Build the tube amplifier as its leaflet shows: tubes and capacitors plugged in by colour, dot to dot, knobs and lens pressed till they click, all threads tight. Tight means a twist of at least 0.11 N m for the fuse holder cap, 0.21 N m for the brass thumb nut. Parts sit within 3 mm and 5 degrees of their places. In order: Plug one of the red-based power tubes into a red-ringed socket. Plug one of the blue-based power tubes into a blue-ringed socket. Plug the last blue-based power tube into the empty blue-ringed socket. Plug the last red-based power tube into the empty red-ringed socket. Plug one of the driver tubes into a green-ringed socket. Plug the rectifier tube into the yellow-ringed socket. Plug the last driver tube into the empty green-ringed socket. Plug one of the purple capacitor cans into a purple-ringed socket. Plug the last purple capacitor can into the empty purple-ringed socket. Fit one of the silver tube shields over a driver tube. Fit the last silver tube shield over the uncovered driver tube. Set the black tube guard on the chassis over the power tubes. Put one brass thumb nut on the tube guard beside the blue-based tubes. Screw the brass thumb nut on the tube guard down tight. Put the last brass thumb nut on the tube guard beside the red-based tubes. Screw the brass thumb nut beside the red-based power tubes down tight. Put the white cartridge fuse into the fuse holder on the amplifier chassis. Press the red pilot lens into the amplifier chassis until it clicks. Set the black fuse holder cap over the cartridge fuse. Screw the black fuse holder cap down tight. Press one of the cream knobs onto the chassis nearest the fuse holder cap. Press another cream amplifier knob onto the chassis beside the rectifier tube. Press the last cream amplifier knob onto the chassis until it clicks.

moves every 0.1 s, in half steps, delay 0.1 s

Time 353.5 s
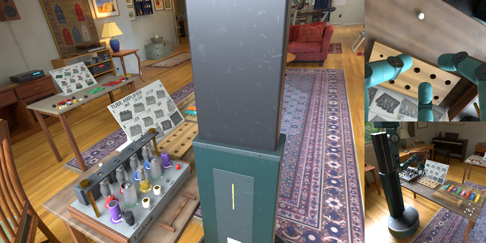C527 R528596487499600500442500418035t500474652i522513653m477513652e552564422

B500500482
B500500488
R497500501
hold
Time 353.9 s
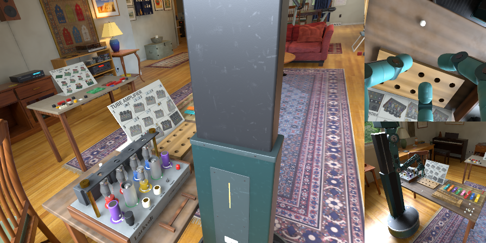C527 R532596488499600500438500421035t500474652i522513653m477513652e553564422

hold
hold
B501500500
B507500500
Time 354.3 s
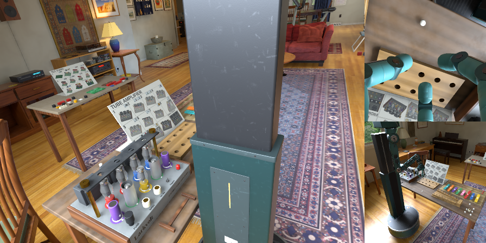C527 R532596488499600500438500421035t500474652i522513653m477513652e553564422

B515500500
B523500500
B530500499
B538500499
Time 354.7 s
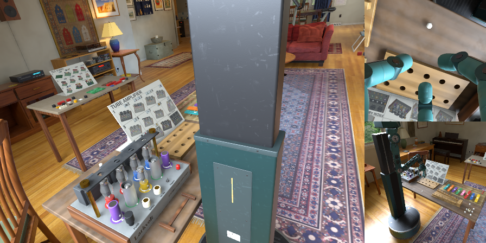C527 R535595493500600500438500421035t500474652i522513653m477513652e556564427

B545500500
B551500500
B556500500
B561500500
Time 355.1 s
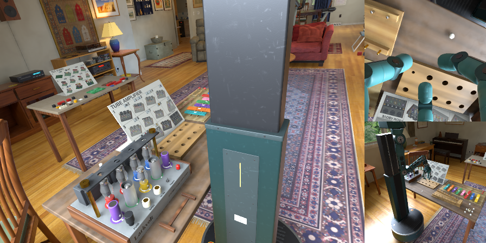C527 R546595511500600500438500421035t500474652i522513653m477513652e565564443

B567500498
B570500500
B571500500
B571500500
